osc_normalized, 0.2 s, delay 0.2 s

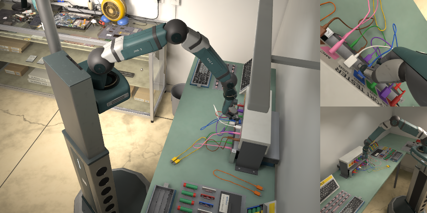R 553 -416 165, 49 -59 -64, -35 54 -76, 0, tips 52 53 114, 21 50 121, 5 40 64. Base. Camera -428 -981 1255, 46 56 -69, 77 -63 0

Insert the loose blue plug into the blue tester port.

[0.008, -0.010, 0.003, -0.009, 0.005, 0.023, 1.00, 0.000, 0.000, 0.000, 0.000, 0.000, 0.000, 0.000, 0.000, 0.000, 0.000, 0.000, 0.000]
